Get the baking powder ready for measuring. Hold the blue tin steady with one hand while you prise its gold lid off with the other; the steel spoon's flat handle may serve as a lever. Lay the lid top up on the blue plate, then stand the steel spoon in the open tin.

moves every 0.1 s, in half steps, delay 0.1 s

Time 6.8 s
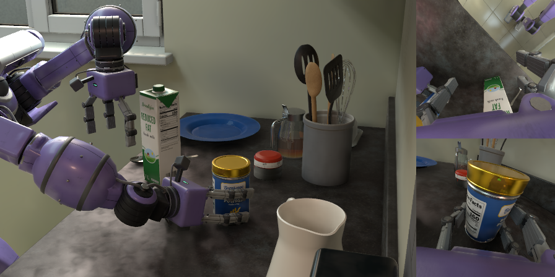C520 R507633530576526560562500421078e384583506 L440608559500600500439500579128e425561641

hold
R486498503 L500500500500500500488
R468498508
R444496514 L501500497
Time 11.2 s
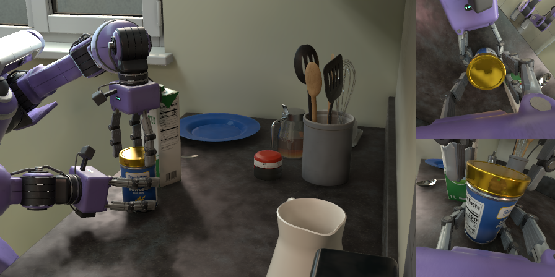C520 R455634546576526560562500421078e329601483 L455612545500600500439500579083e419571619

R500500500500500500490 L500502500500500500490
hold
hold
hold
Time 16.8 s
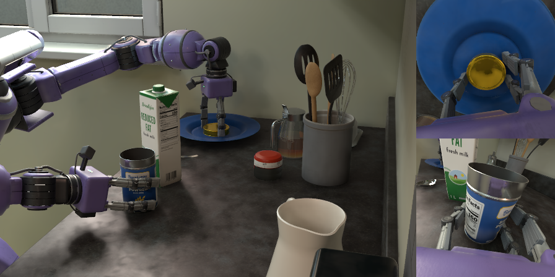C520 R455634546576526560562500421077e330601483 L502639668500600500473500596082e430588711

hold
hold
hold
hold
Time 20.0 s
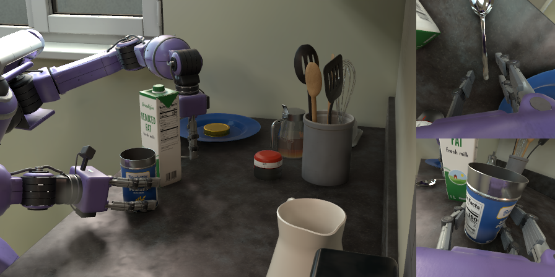C520 R455634546576526560562500421077e330601483 L481640620500600500456500590035e437584691

L500510500
hold
hold
L498506501500502500490
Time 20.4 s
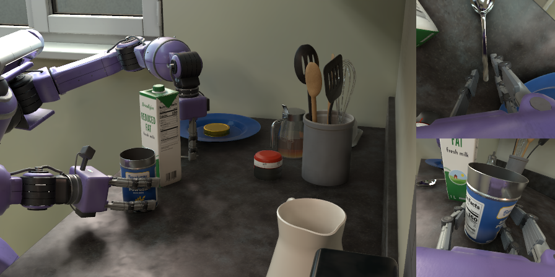C520 R455634546576526560562500421077e330601483 L481640620500600500457500590034e437584691

L498506501500502500490
L500506500500500500490
L502506499500500500490
L502506499500500500490
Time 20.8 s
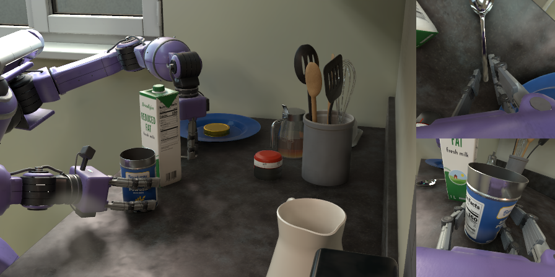C520 R455634546576526560562500421077e330601483 L481640620500600500457500590026e437584692

L500506500500500500490
L500506500500500500479
hold
hold
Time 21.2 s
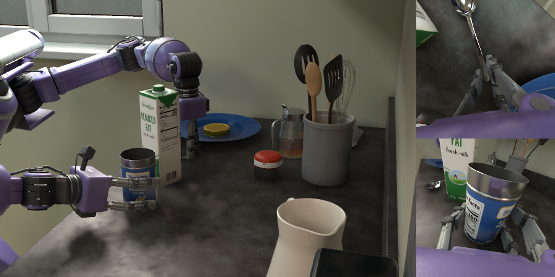C520 R455634546576526560562500421077e330601483 L481640620500600500457500590015e437584692

hold
hold
hold
hold
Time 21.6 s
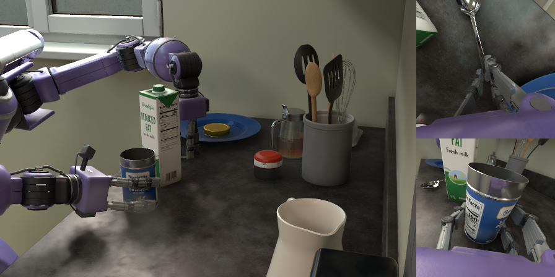C520 R455634546576526560562500421077e330601483 L481640620500600500457500590010e437584692

hold
hold
hold
L503510501
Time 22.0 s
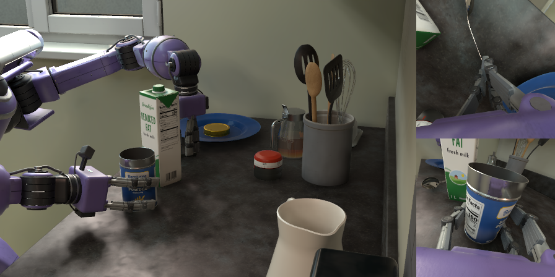C520 R455634546576526560562500421077e330601483 L481638620501600500457501590001e437584692

L503498501
L503472501501504493500
L499440498499508485500
L485412492498514476500
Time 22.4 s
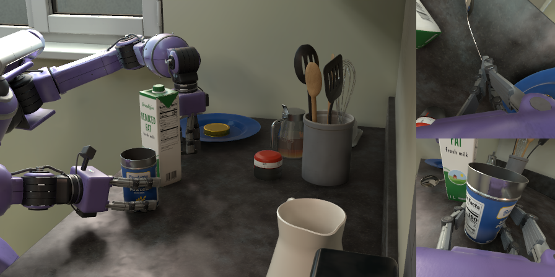C520 R455634546576526560562500421077e330601483 L481630620508600499461504592001e435581693

L468404488498518471500
L456408481498518467500e469446523
L447416477498518467500e469448519
L440418473497518470500e471454513
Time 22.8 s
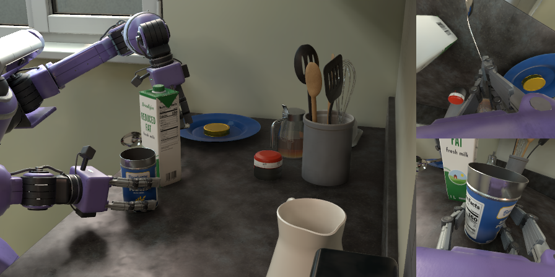C520 R455634546576526560562500421077e330601483 L472612616531595496475512596001e429570697

L440418473497518470500
L443418474499518469500
L442420472499518469500
L443422469496518468500
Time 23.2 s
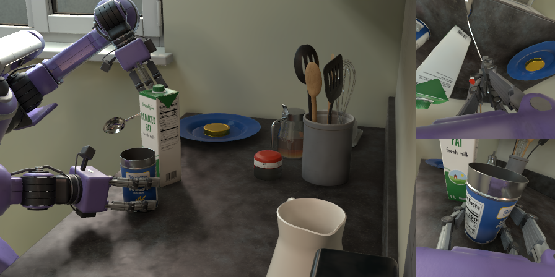C520 R455634546576526560562500421077e330601483 L457592609555583488494518598001e423561699

L448424467496518468500e489476488
L456430460499518469500e497480477
L464440449499518469500e496478468
L472448440498518467500e505488459
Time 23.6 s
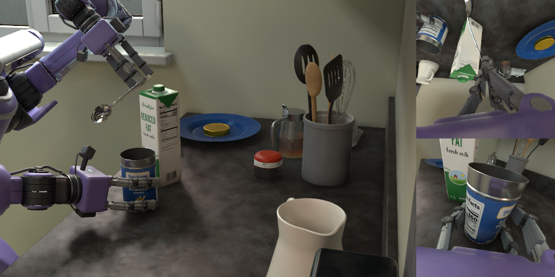C520 R455634546576526560562500421077e330601483 L449579601569569480510519598001e421555694

L482454433498518467500e513496452
L494462421496520468500
L502470410496520468500
L511480403497518465500e522514431
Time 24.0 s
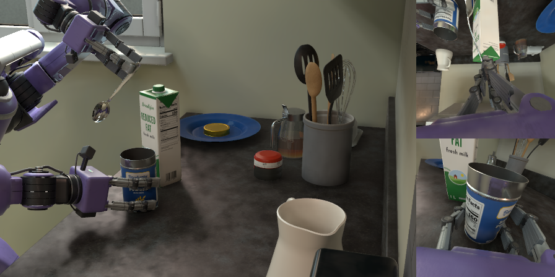C520 R455634546576526559562500421077e330601483 L446570584581550468528515595001e423554682

L519486397497518465500e526526427
L525492394496518468500
L525494394496518468500
L524494396497518470500
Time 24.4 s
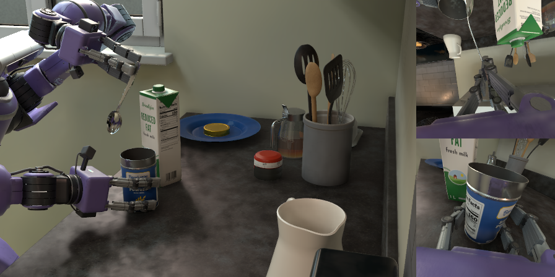C520 R455634546576526559562500421077e329601483 L451567560586528456543508590001e428558666

L522494402498518471500
L519496426499514478500
L513498457499508485500
L507500483
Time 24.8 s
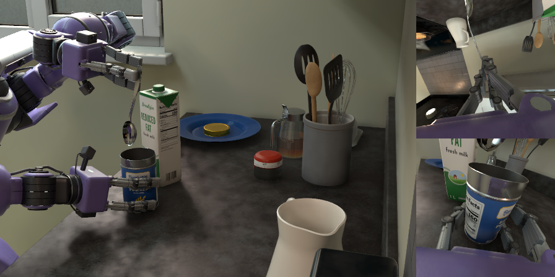C520 R455634546576526560562500421077e330601483 L455566543584512448553500585001e429561656

hold
hold
hold
hold
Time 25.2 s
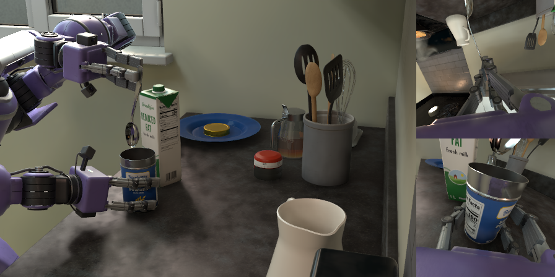C520 R455634546576526560562500421077e329601483 L455566543584512448553500585001e429561656

hold
hold
L502500499
hold
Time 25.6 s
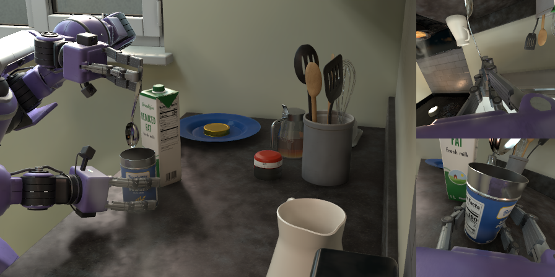C520 R455634546576526560562500421077e329601483 L455566543584512448553500585001e429561656

hold
hold
L498514501
L498530501
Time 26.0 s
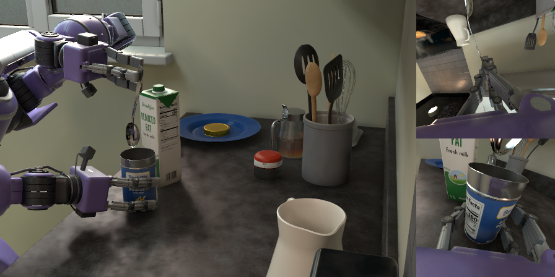C520 R455634546576526560562500421077e330601483 L455568543584512448553500585001e429562656

L501552502
L501570502
L498580501
L498582501
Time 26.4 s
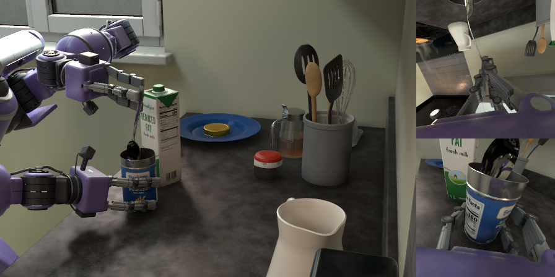C520 R455634546576526560562500421077e329601483 L455584544584512448553500585001e433568655

L498580501500500500500
L498576501
L498558501
L500538500
